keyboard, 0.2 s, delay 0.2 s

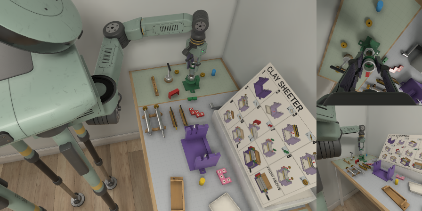R 167 740 825, 0 100 0, 68 1 -74, 32. Base. Camera 877, -1 79 62, 100 1 0

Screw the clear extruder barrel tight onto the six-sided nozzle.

> e2 x2
